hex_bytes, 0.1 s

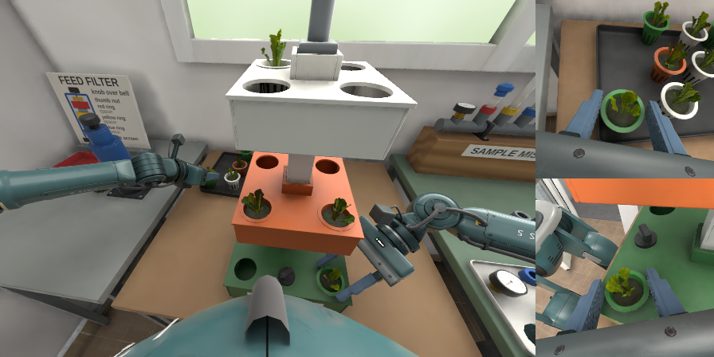R 123 376 135, -78 54 -32, -38 0 93, 52. L -197 402 468, 34 64 69, 90 0 -44, 53. Base. Head 0 42. Camera 467, 0 67 74, 100 0 0

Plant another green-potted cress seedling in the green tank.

8068017FC80080080071F80080080080080080088A800800800800800
